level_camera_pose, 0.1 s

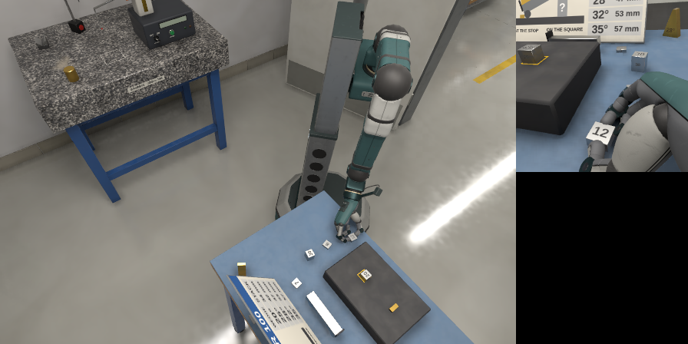R 329 1047 512, 35 71 -62, -87 0 -49, 10, tips 17 29 106, 18 64 108, 6 44 71. Base. Camera 1047, 0 79 61, 100 0 0
R582762378535571438413500451010t500500500i500500500m500500500 B500500500

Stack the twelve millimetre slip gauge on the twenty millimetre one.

R582758378535571438413500451000t501506498i502492497m500500498
